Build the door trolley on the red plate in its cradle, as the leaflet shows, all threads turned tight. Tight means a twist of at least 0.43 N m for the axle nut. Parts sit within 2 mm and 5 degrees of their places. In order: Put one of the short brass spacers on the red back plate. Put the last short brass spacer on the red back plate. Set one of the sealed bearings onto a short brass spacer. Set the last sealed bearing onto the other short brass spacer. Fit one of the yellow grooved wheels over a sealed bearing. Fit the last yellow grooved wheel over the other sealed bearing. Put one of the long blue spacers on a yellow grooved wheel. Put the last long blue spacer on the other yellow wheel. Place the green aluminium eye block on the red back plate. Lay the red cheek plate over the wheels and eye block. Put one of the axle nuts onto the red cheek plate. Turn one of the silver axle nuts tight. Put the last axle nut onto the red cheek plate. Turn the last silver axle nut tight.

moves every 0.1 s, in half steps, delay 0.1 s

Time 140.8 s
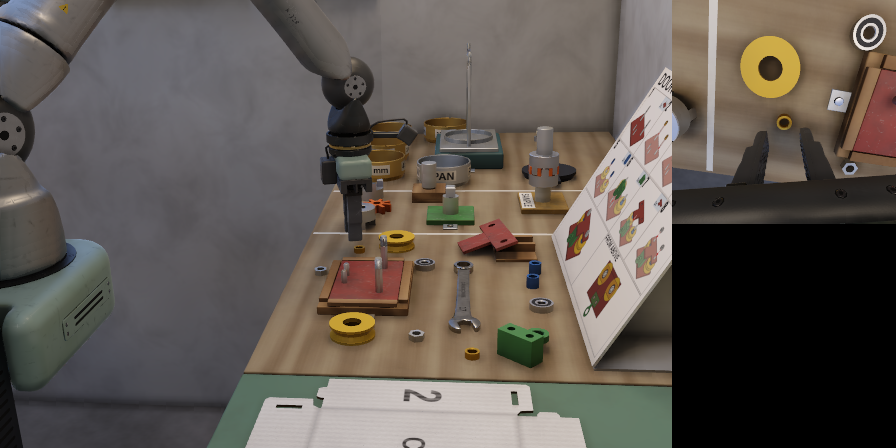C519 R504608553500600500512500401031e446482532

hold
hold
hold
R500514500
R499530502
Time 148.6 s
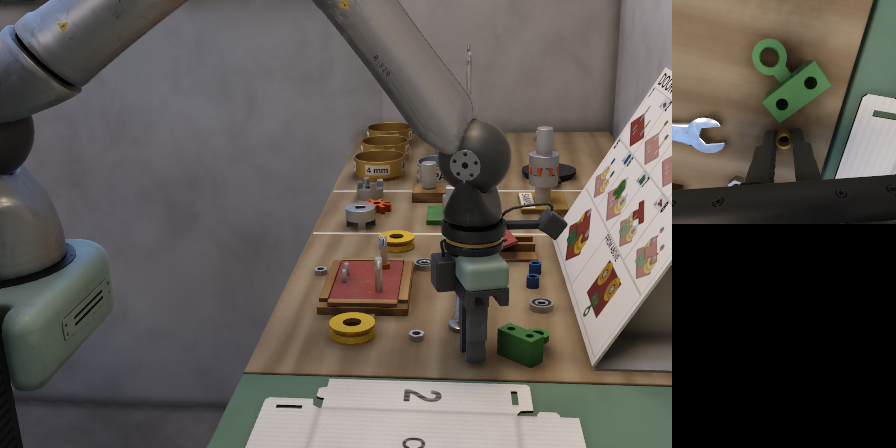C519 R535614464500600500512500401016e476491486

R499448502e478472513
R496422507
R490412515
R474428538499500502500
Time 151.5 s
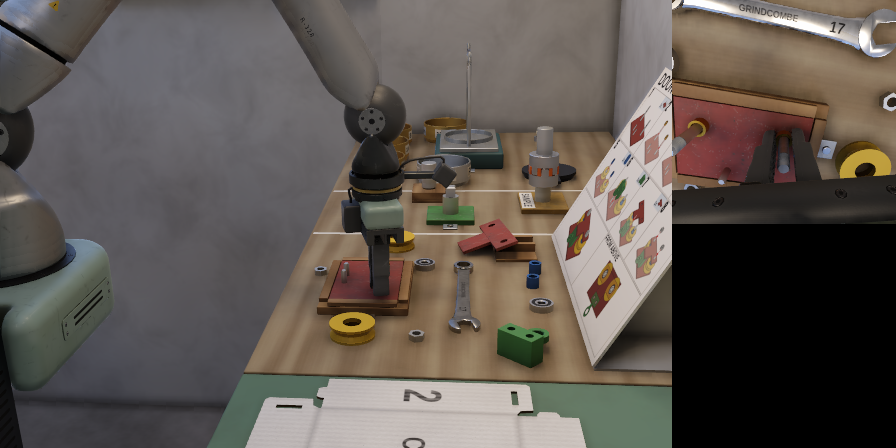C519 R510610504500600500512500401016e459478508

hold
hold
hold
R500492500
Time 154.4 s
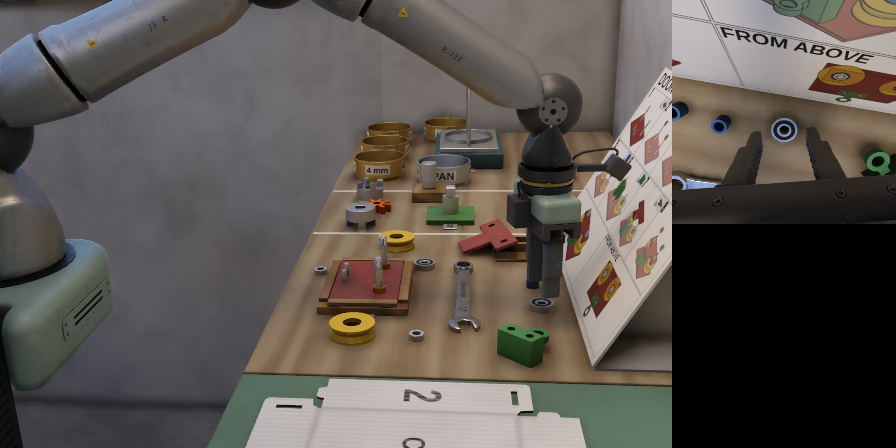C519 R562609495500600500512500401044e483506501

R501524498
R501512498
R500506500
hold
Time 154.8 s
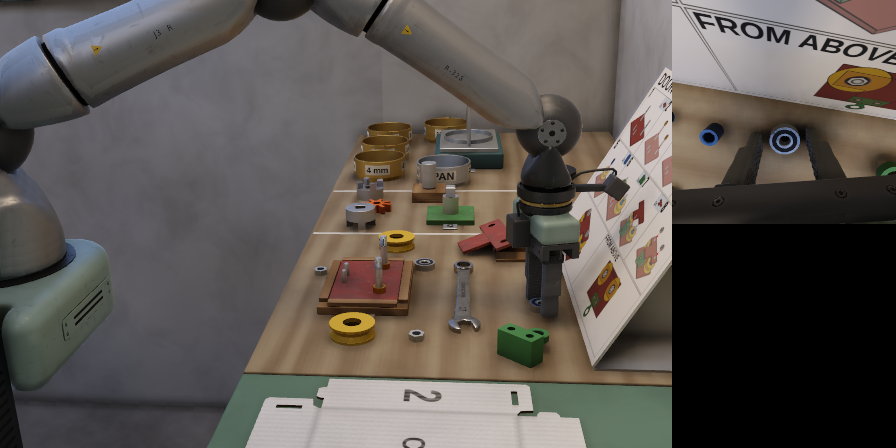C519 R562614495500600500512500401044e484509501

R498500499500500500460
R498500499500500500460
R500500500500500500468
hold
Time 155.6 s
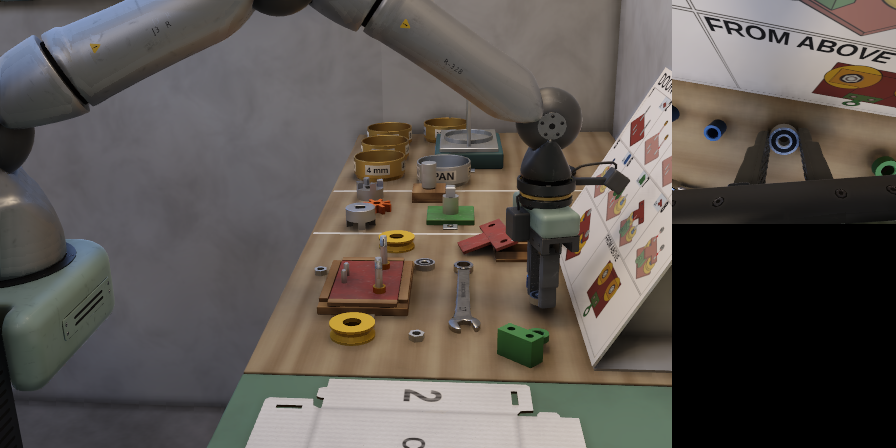C519 R562610495500600500512500401029e483507501

R461416507
R426446514
R402476518
R393494518
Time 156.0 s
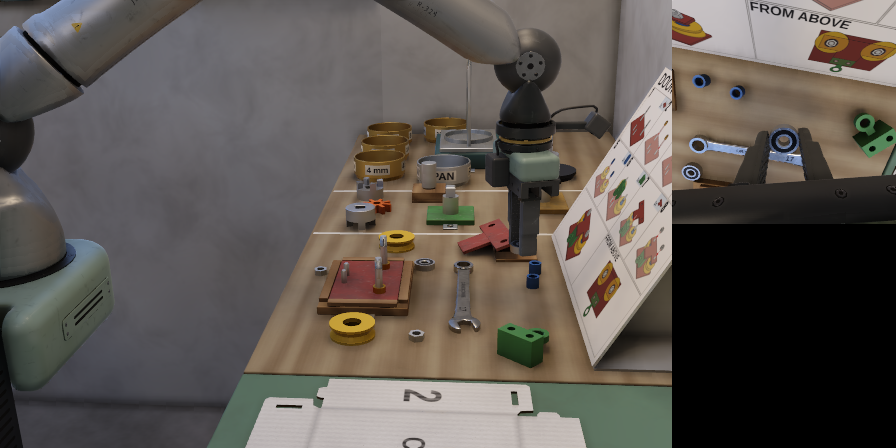C519 R553594497500600500512500401029e474491503

R393502518
R393502518
R397502518
R402504516
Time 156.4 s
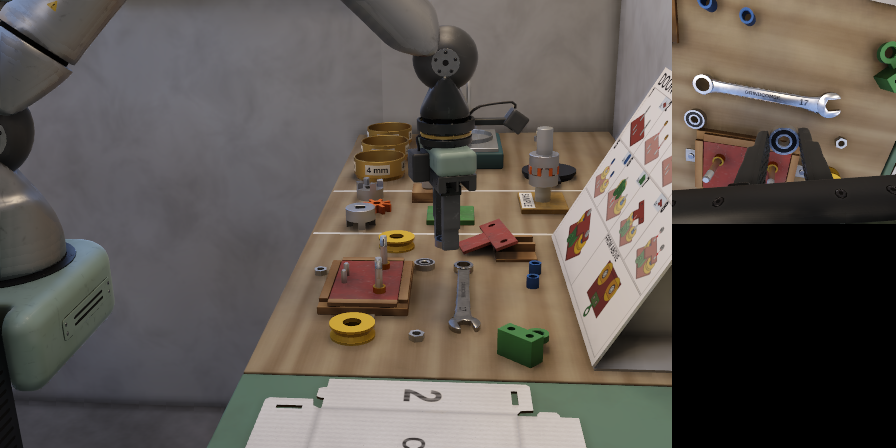C519 R529593501501600500512500401029e459477505

R419502513
R445500511
R470502505
R488502501
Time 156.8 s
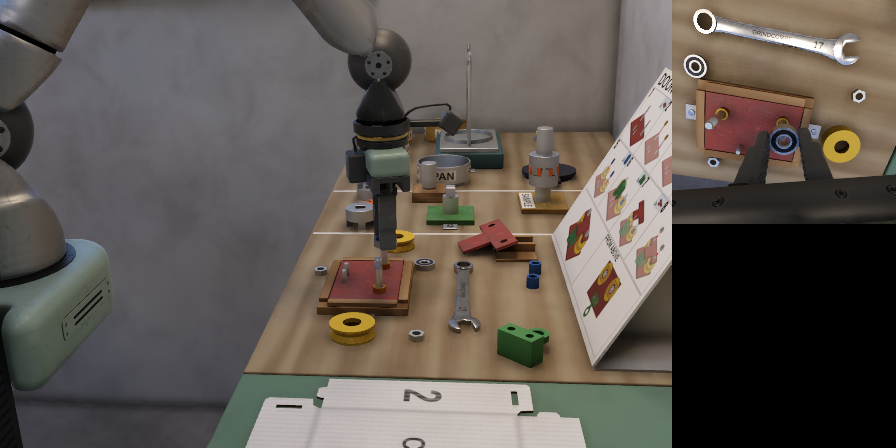C519 R512594504500600500512500401029e449469506

hold
hold
R502512501
R499524502
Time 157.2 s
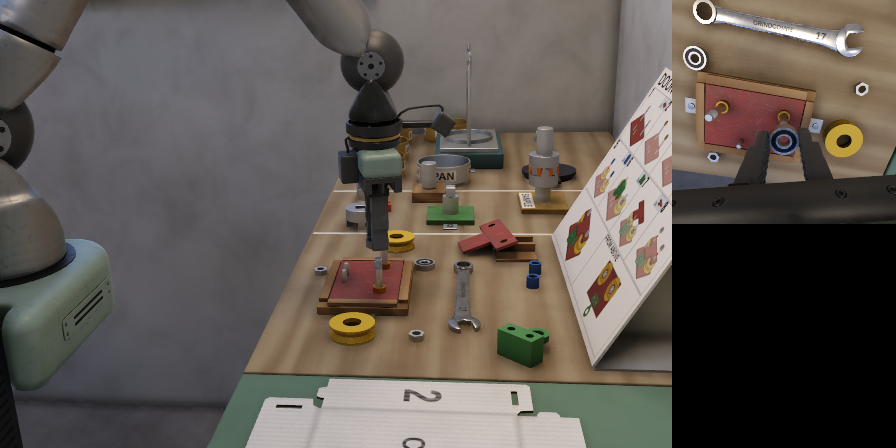C519 R510594504500600500512500401029e449469506

R500530500
R500534500
R500540500
R500546500
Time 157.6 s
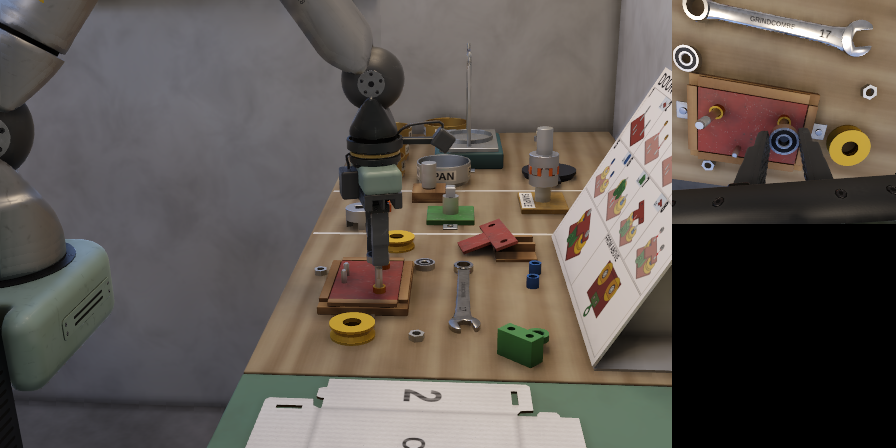C519 R510600504500600500512500401029e453472507

R500536500
R500524500
R500512500
hold
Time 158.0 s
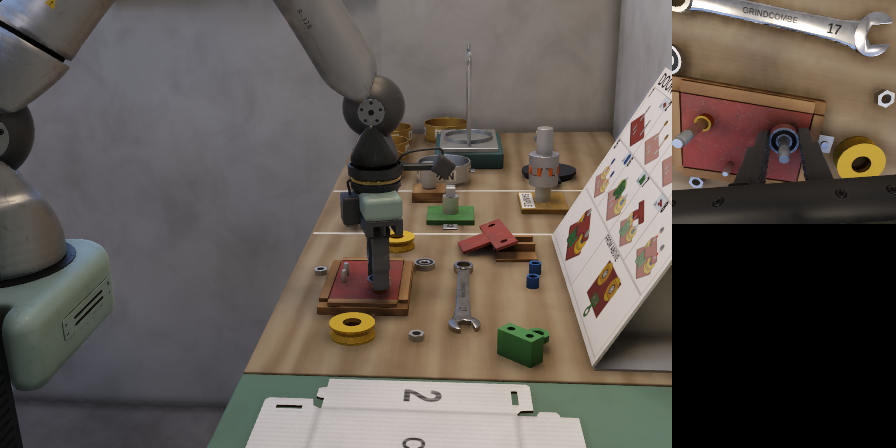C519 R510608504500600500512500401029e457476507

hold
R500504500500500500511
hold
hold
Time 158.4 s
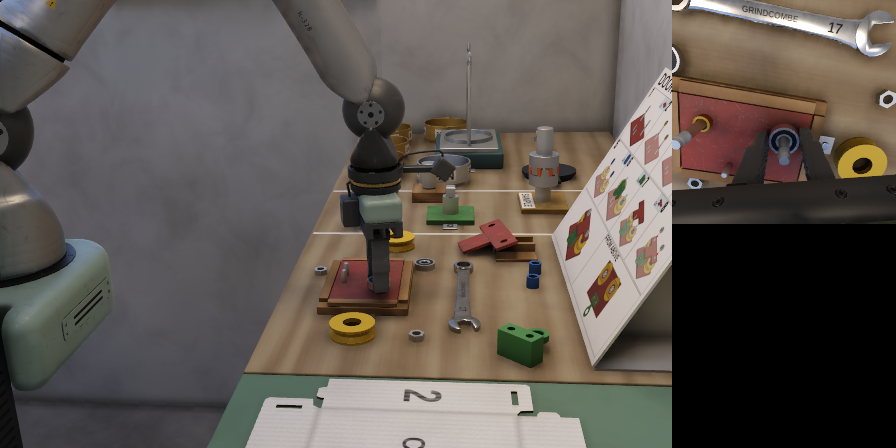C519 R510609504500600500512500401040e458476507

hold
R502490501
R502478501
R500462500
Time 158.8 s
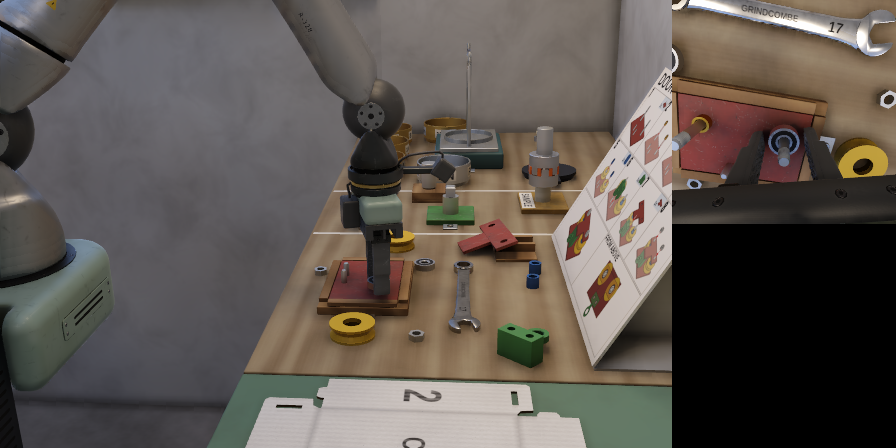C519 R510608504500600500512500401040e458476507

R498448499e464474504
R508444515e466480510
R524452541
R538470562500500500504
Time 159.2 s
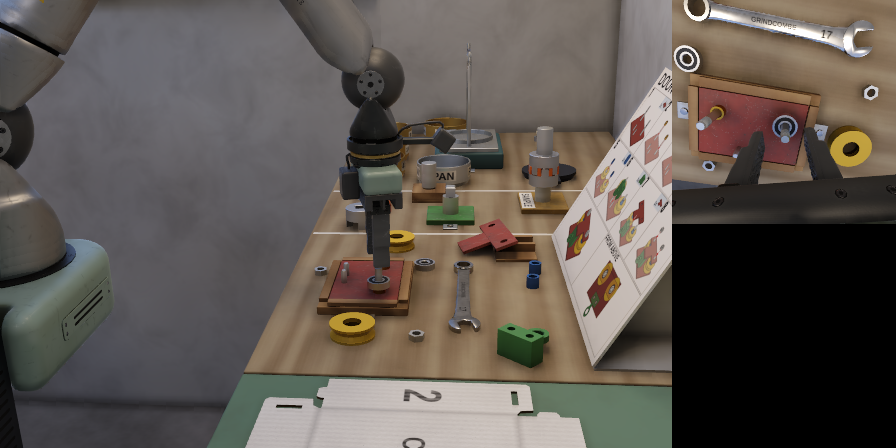C519 R511598505500600500512500401040e451471508

R547490580
R551508586
R553516587
R545530574500500500500
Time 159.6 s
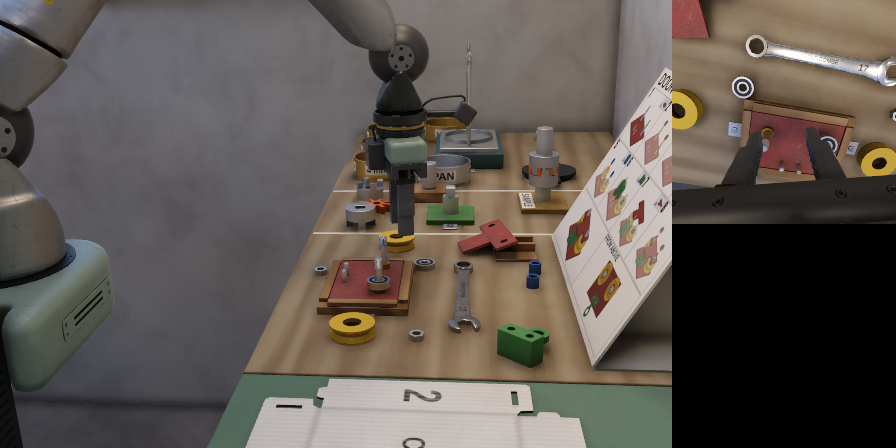C519 R521595522500600500512500401044e453476516

R531552554
R519558530
R508546511
R500526500
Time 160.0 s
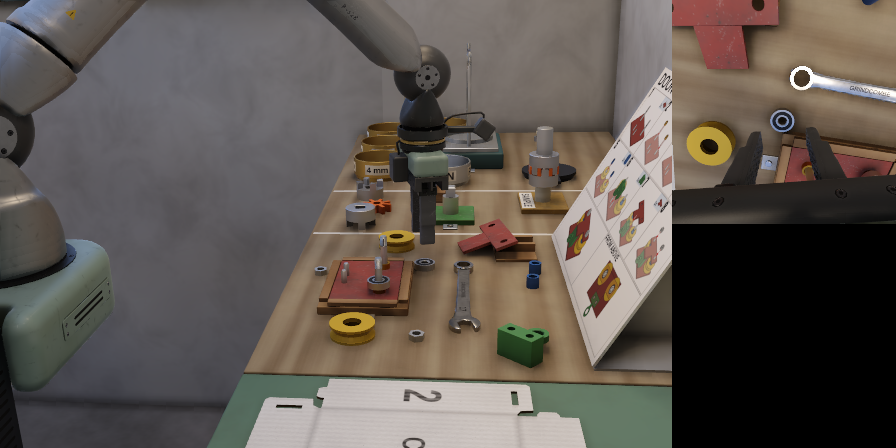C519 R528604534500600500512500401044e460487523

R500510500
hold
hold
hold
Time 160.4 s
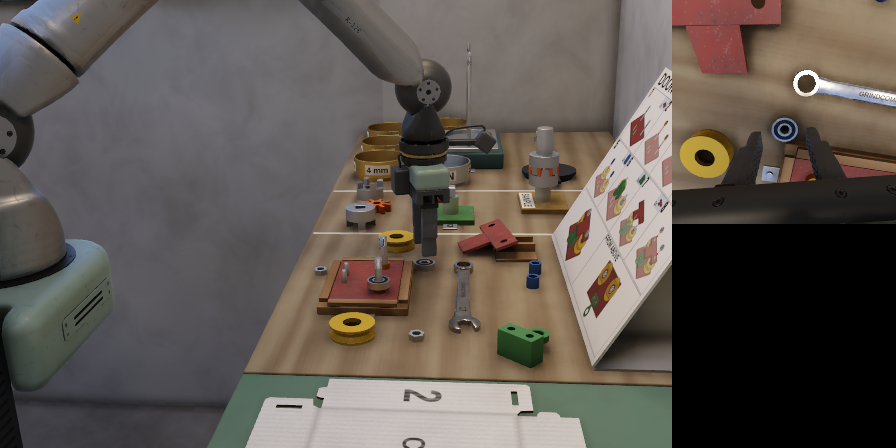C519 R528608534500600500512500401044e461489524

R498516499
R498532499
R500534500
R500524500
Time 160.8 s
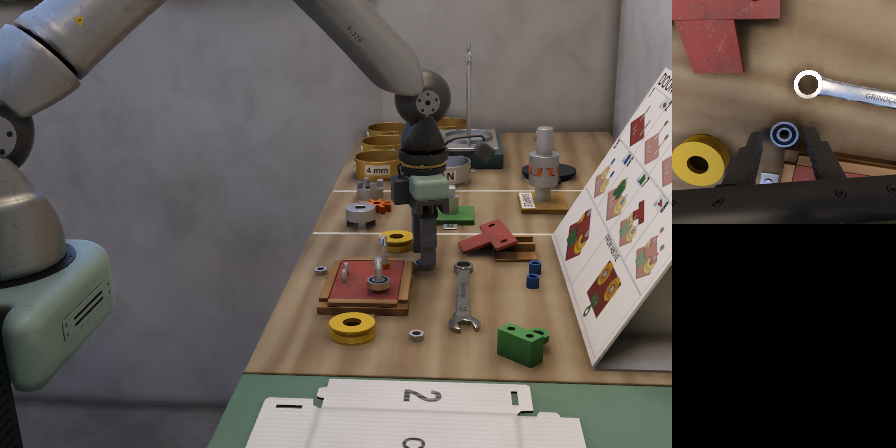C519 R528612534500600500512500401044e463491524

R500514500
hold
hold
R500498500500500500460
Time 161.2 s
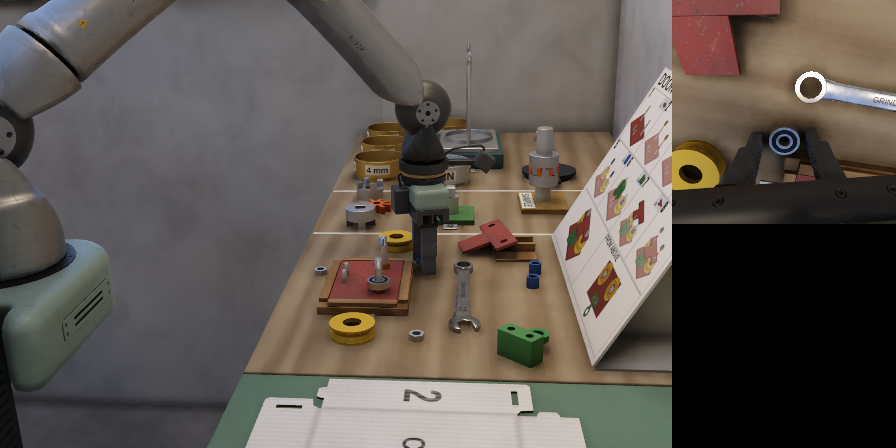C519 R528615534500600500512500401044e464493525

R500498500500500500460
R500500500500500500460
R500500500500500500490
R500496500500500500490
R500480500500500500490
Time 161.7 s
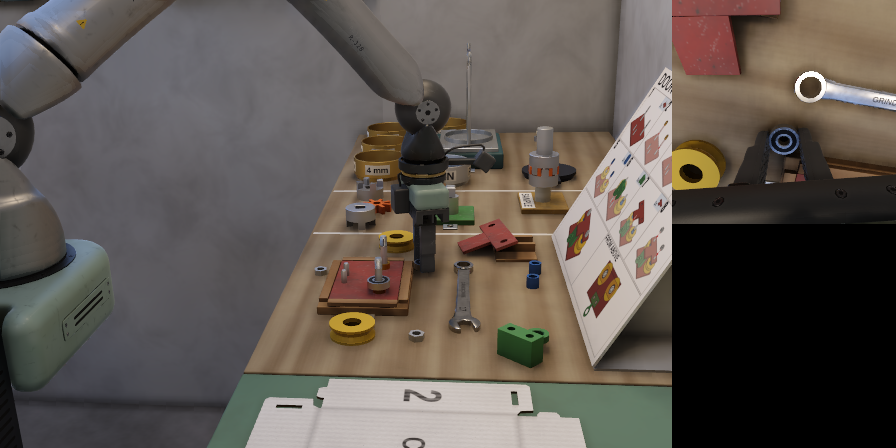C519 R528615534500600500512500401029e464493524

R500458500
R498434499
R492420494
R472426484
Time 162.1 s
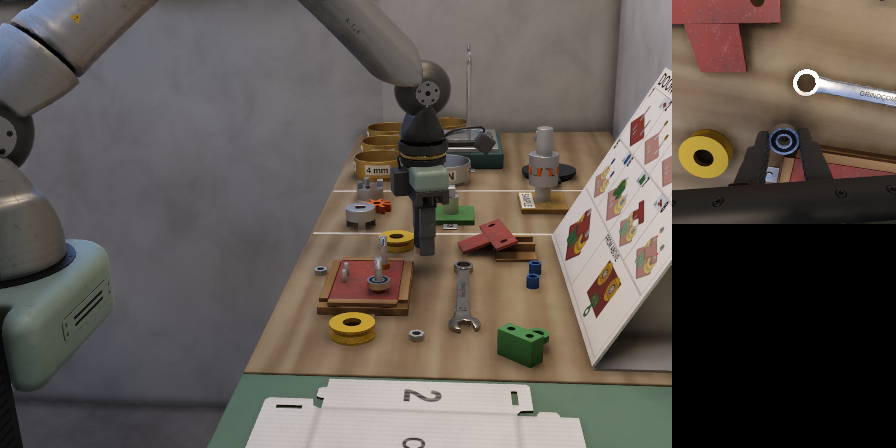C519 R528606534500600500512500401029e461488523

R454444472
R445472468
R445494468
R459502475
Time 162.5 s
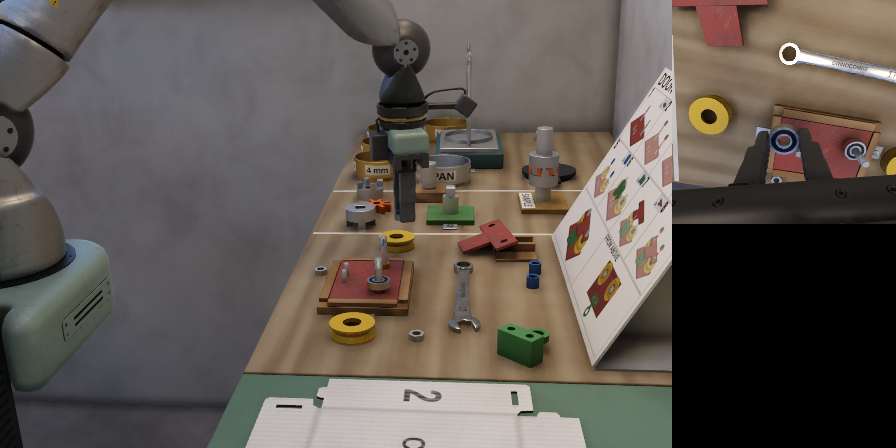C519 R519594529500600500512500401029e451476518

R474502485
R488502492
hold
hold
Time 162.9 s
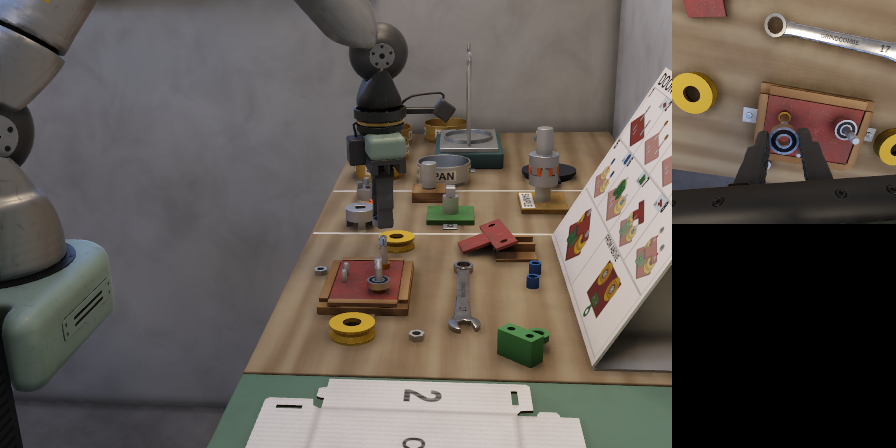C519 R513594525500600500512500401029e448473516

hold
R500512500
R500524500
R500530500
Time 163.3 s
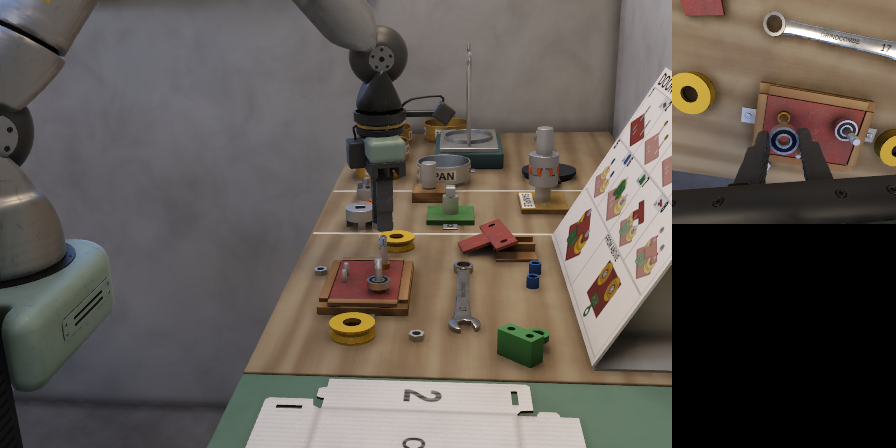C519 R513596525500600500512500401029e449473516

R500534500
R500540500
R500544500
R500536500
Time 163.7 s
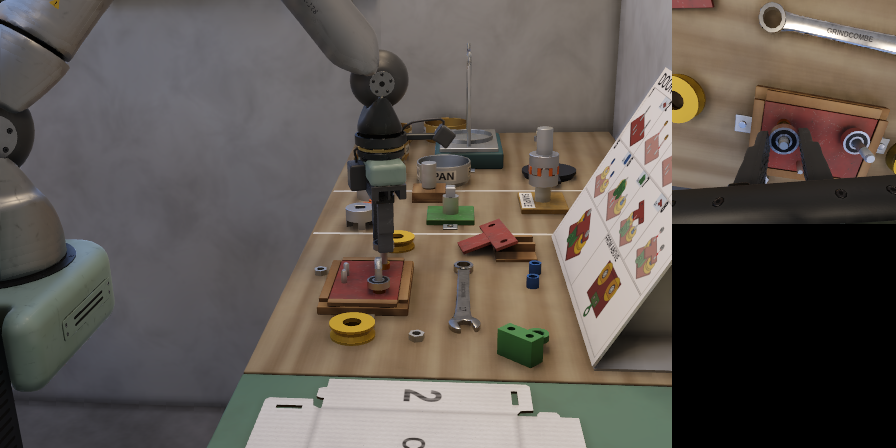C519 R513604525500600500512500401029e453477518

R500526500
R500512500
hold
hold
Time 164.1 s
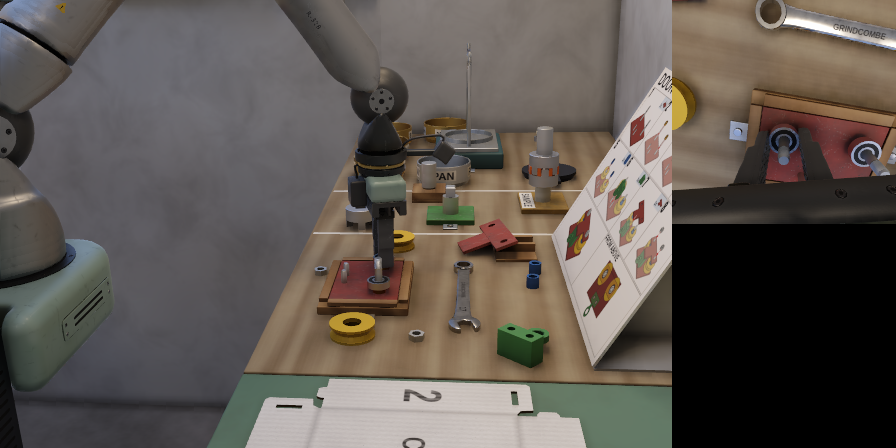C519 R513608525500600500512500401029e455480519

R500502500500500500511
hold
R500502500
hold
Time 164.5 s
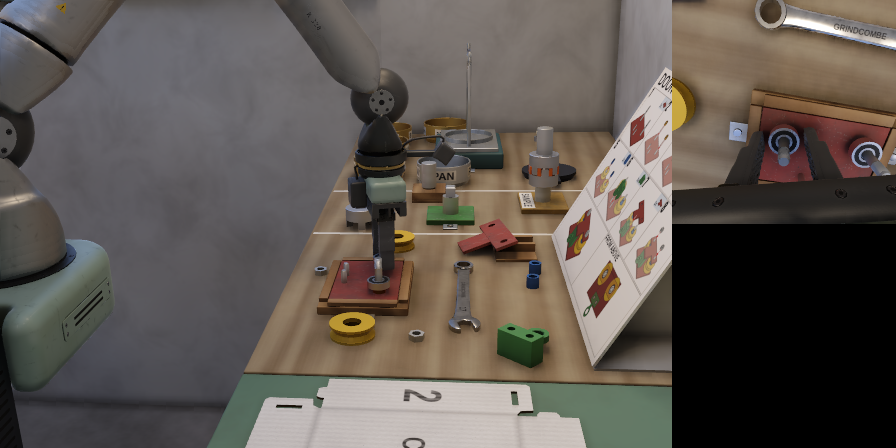C519 R513609525500600500512500401040e456480519

R500492500
R500480500
R500464500
R502448501
R504442515
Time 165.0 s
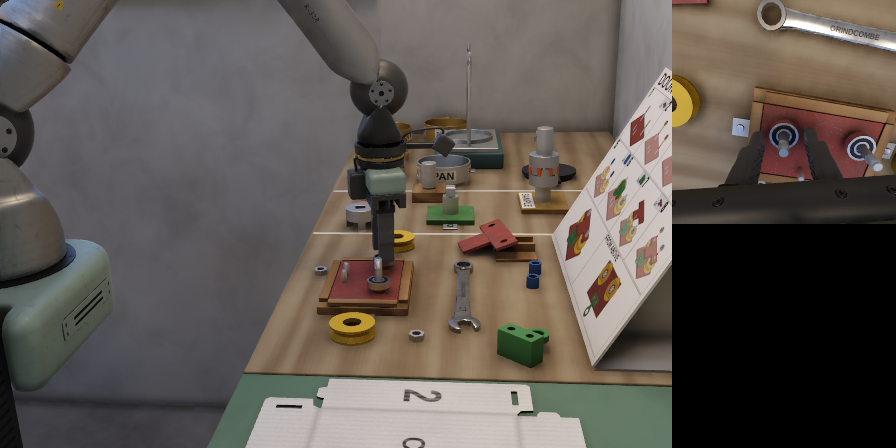C519 R513605525500600500512500401040e453478518

R508450542
R513470567498500499530
R517492582
R519506590
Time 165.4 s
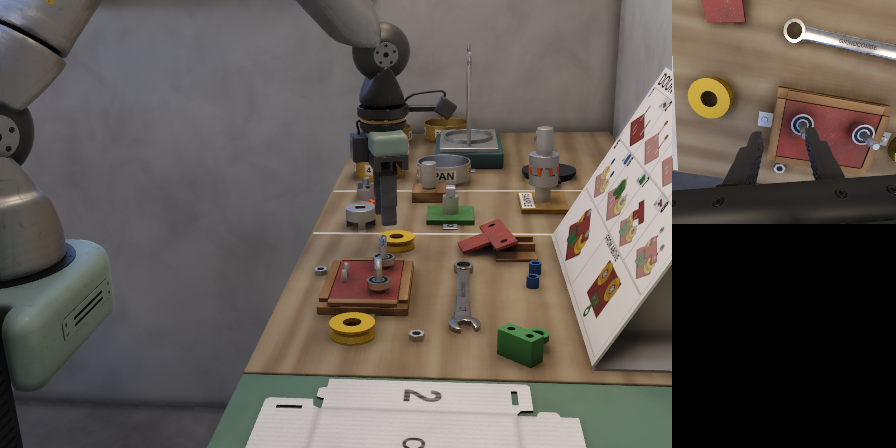C519 R515594533500600500512500401057e448475520

R519512592
R516526580
R511544557
R508548533502500501500
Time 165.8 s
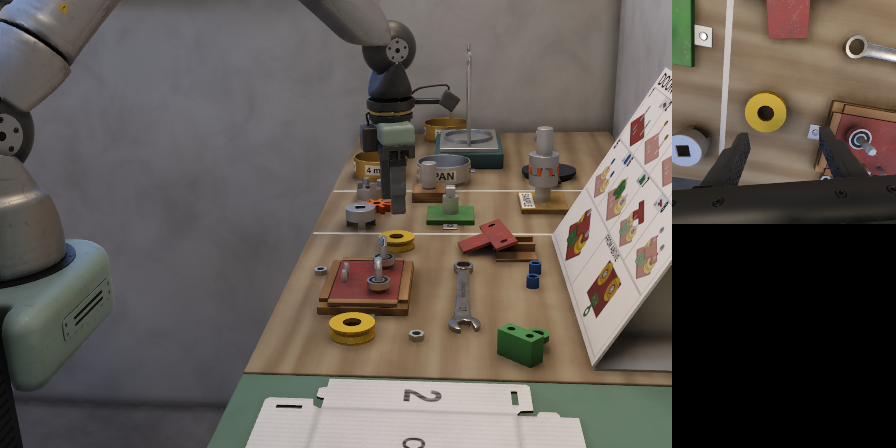C519 R519597552500600499512499401070e450483530

R502536514
R501522503
hold
R500502500
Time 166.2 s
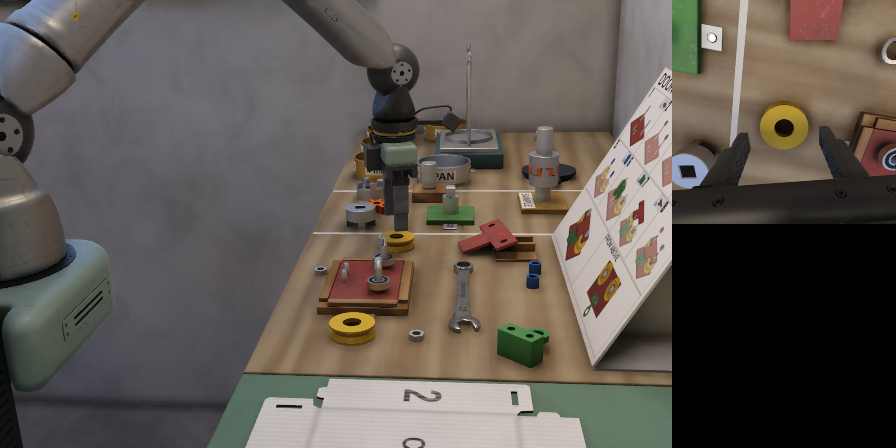C519 R520605557500600500512500401070e454489533

hold
hold
R500522500
R500542500
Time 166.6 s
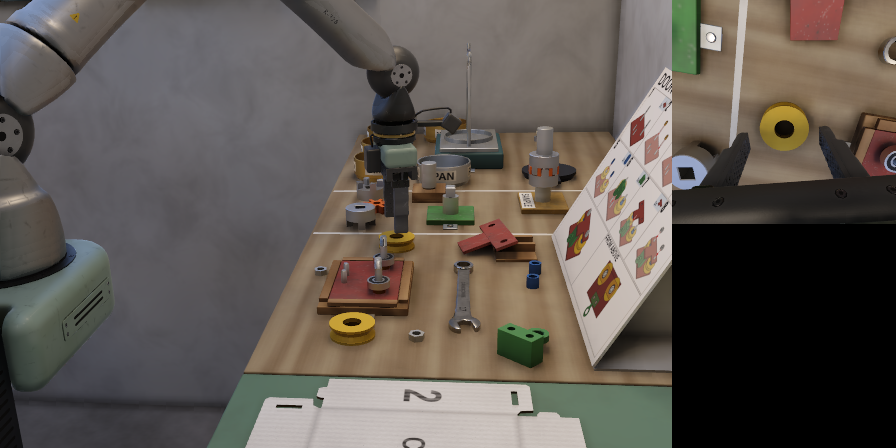C519 R520606557500600500512500401070e454489533

R500542500
R501532498
R501518498
R500506500
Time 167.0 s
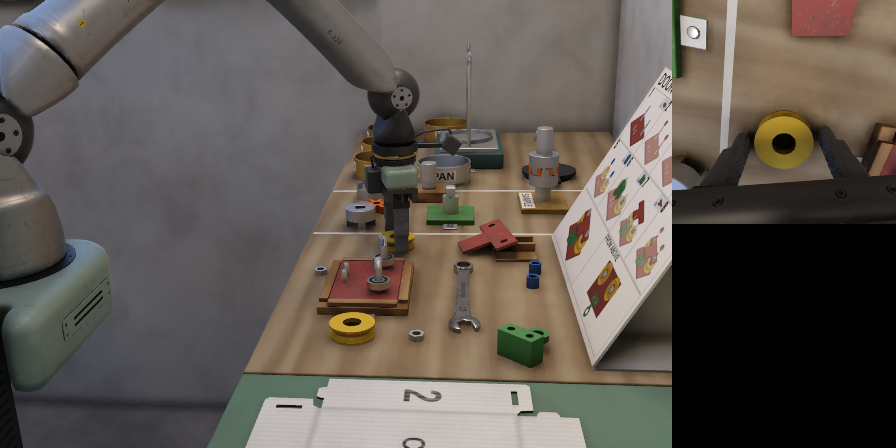C519 R520614556500600500512500401070e457494535

hold
R499500502500500500460
R500500500500500500460
R500500500500500500460
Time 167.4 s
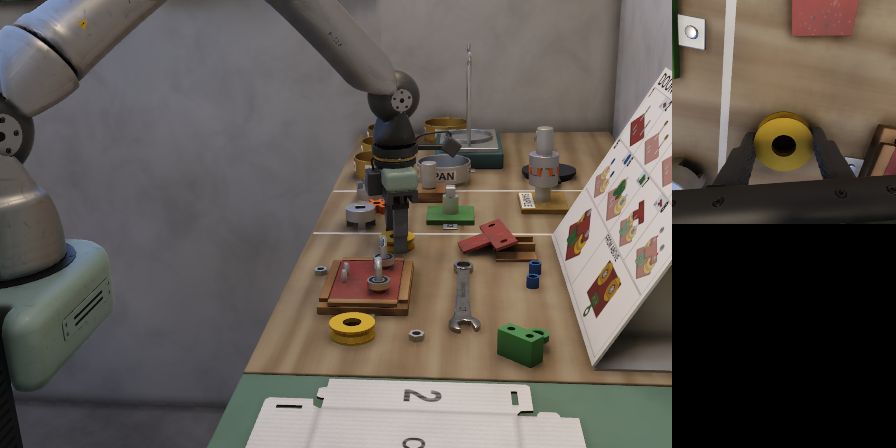C519 R520614557500600500512500401054e457494535

R500500500500500500490
R500496500500500500490
R500476500500500500490
R500452500
R498428495
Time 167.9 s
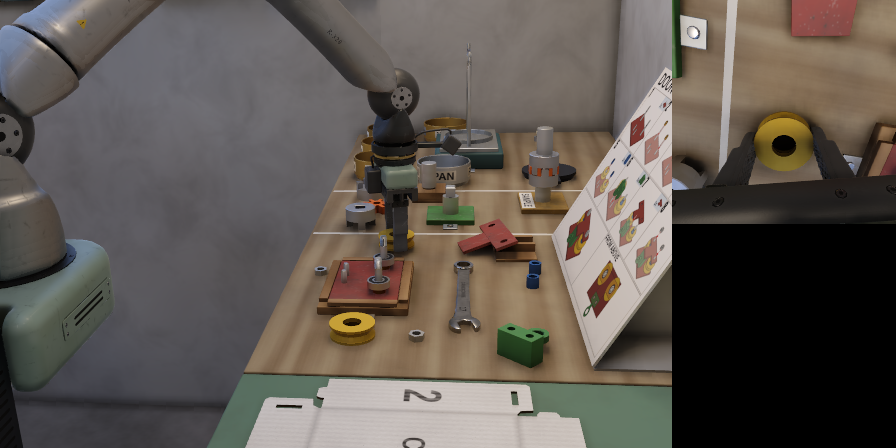C519 R520612557500600500512500401054e456493535

R498414486
R491426460
R485452432
R483480413
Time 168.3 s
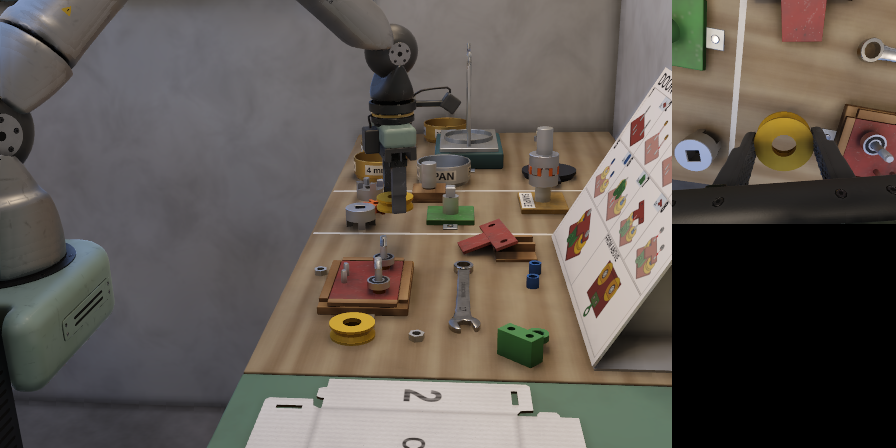C519 R519596553500600500512500401054e450483529

R481498408
R483506413
R486506426
R489506447
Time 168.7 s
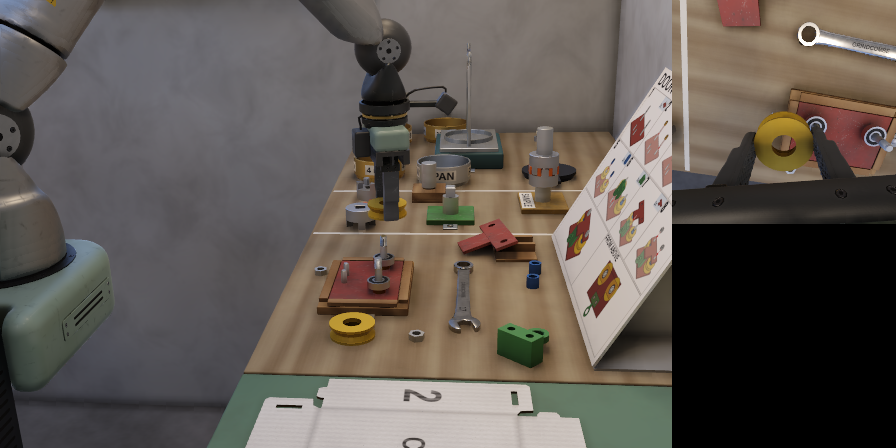C519 R515594533500600500512500401054e448475520

R492502467
R496500485
hold
hold
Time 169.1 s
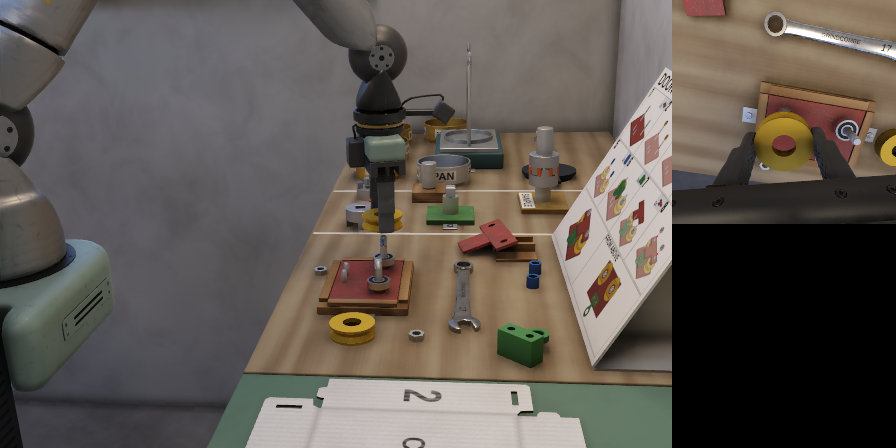C519 R513595525500600500512500401054e448473516

hold
R500518500
R500538500
R502546501
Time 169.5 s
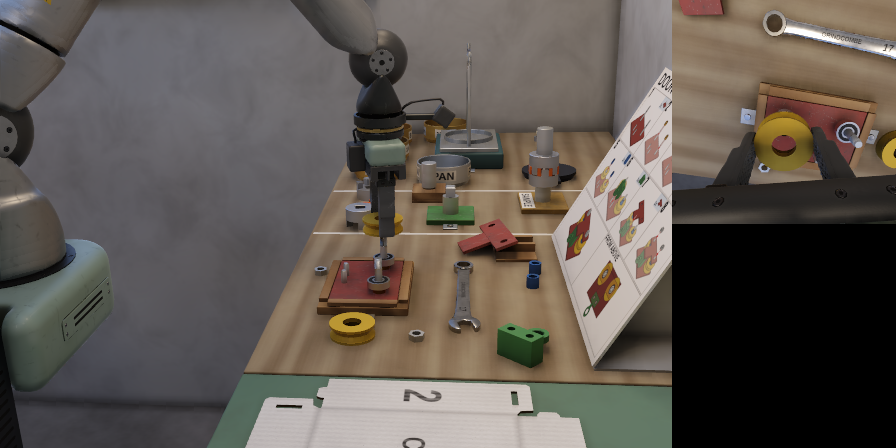C519 R513597525500600500512500401054e449474516

R503544499
R500538500
R500530500
R500522500
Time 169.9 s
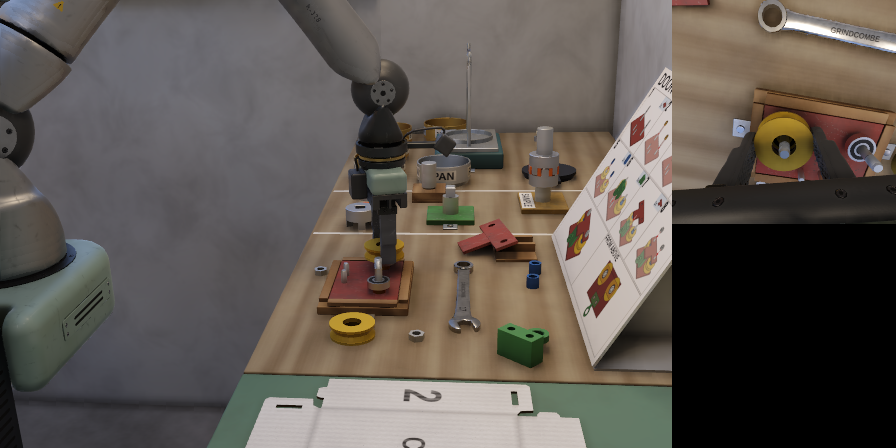C519 R513607525500600500512500401054e454479518

R500516500
R500508500
hold
hold
R500504500500500500512
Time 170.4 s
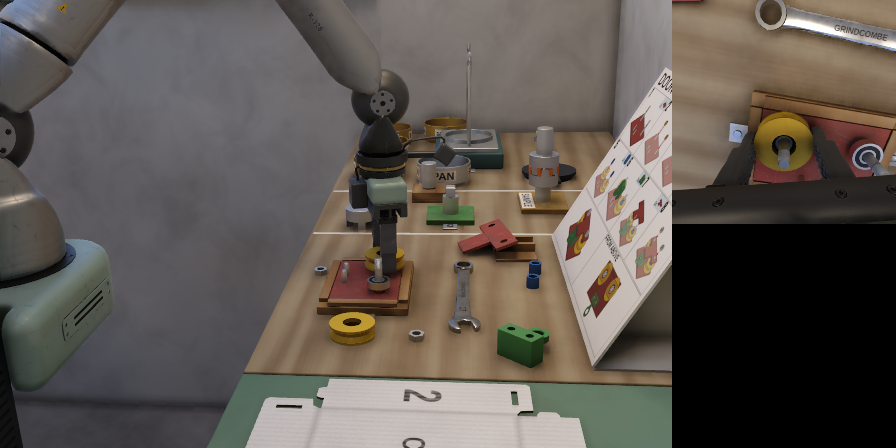C519 R513609525500600500512500401054e456480519

hold
hold
hold
R500490500
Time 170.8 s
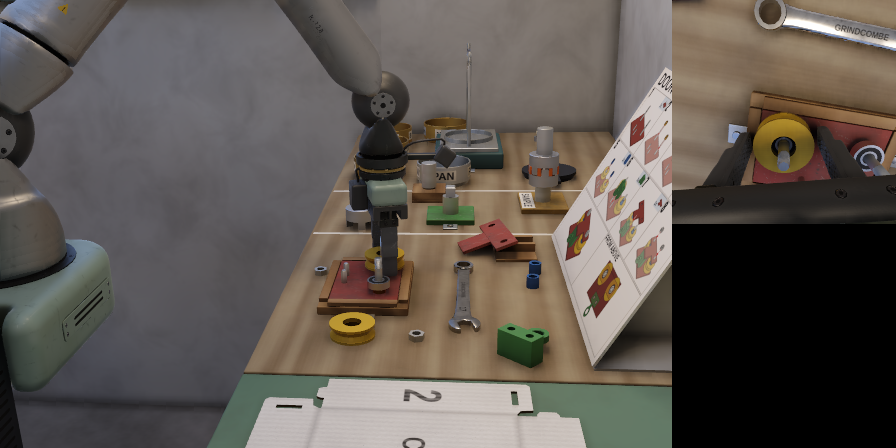C519 R513610525500600500512500401066e456481519

R500478500
R497460501
R500444500
R496438485500498500500
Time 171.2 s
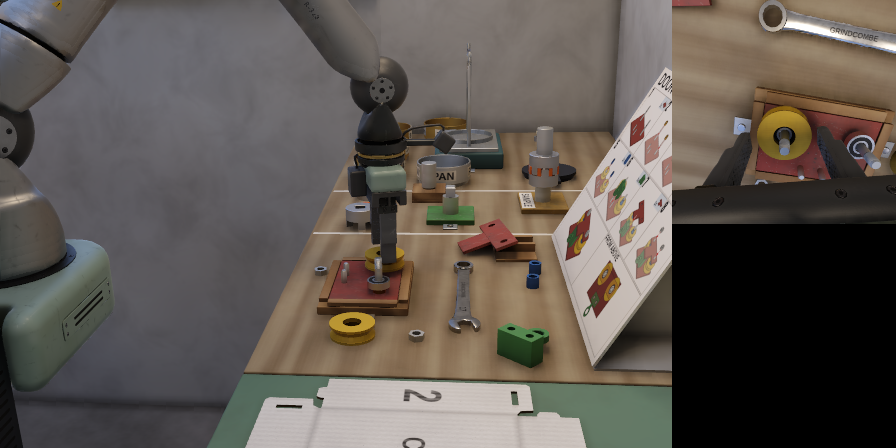C519 R513603525500600500512500401066e454478518

R489448459500492500500
R481468430500488500504
R476490414499486502500
R475502407499484502500
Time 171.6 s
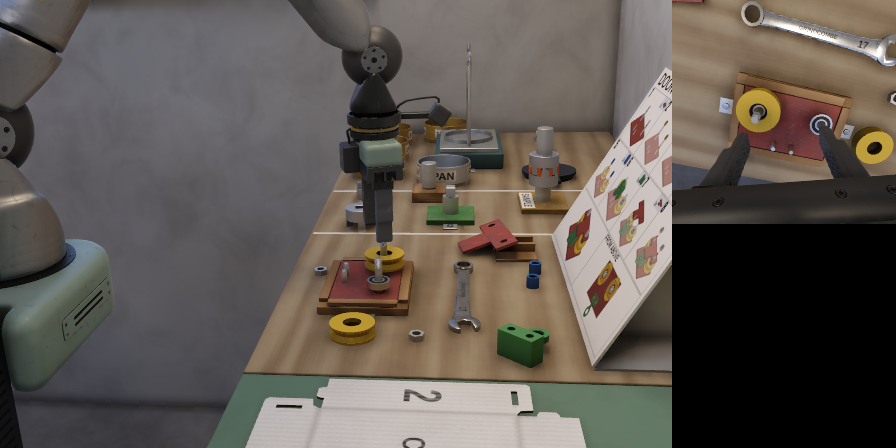C519 R510594514500600500519500402070e448470511

R474506404500484500500
R474506404498484499500
R473508406498484499500
R478520419500486500500
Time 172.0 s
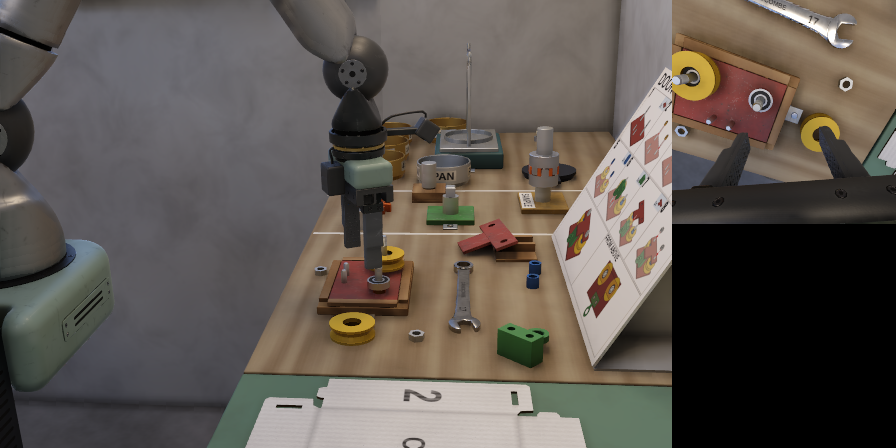C519 R504595493500600500531500405070e447466500

R484540438500488500500
R490548462
R495540484499498502500
R498524495
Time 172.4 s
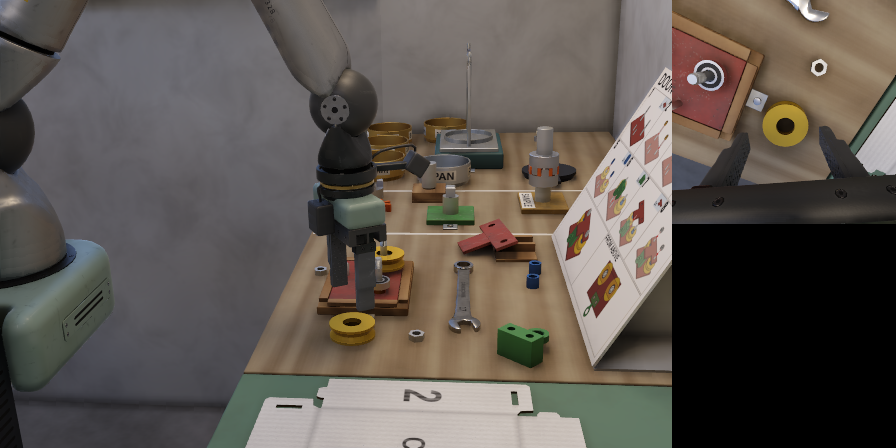C519 R501603481500600500537500407070e452468492

R500510500
hold
hold
R500522500
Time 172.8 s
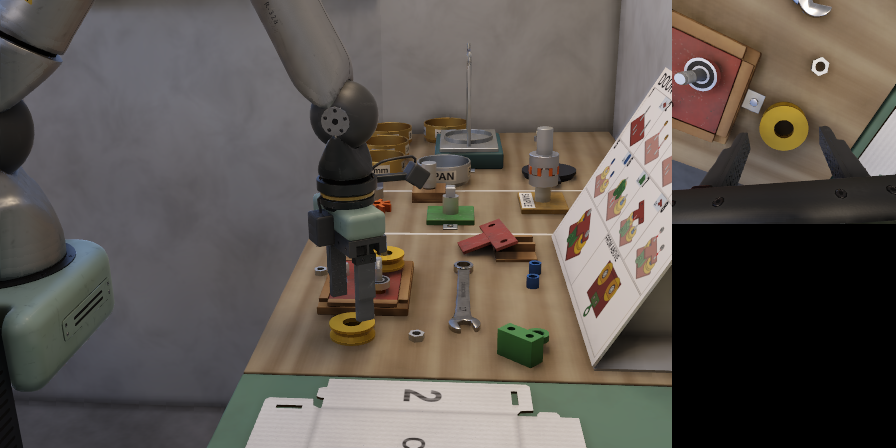C519 R501605481500600500538500407070e455470492

R500542500
R500542500
R500532500
R500518500
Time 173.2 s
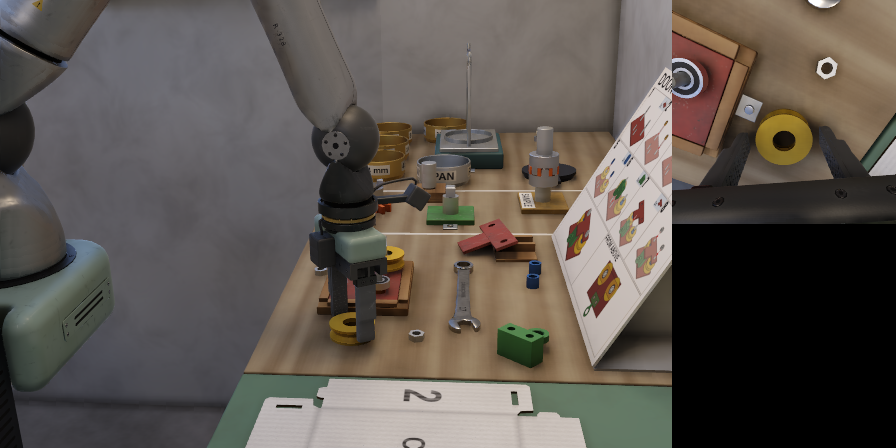C519 R501613481500600500538500407070e459474492

hold
hold
R500498500500500500460
R500500500500500500460
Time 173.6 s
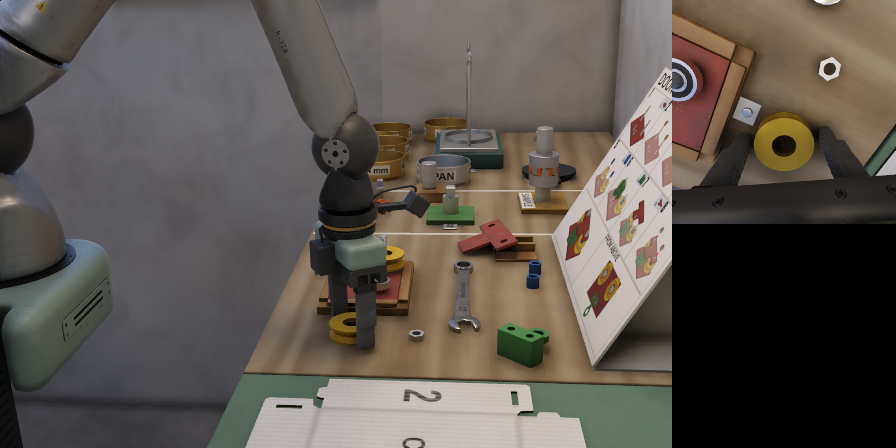C519 R501614481500600500538500407070e461475492

R500500500501500498460
R500500500500500500490
R500496500500500500490
R500474500500500500490
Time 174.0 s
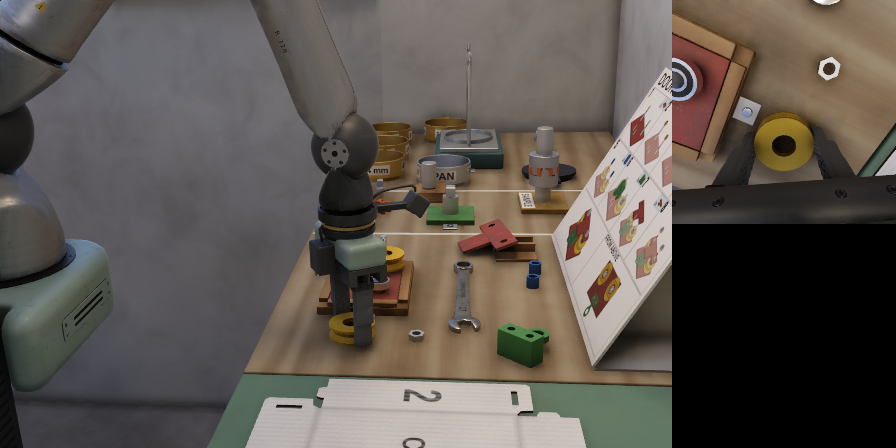C519 R501614481500600500538500407055e461475491

R500448500
R503424508
R507412517
R518432545e455476531
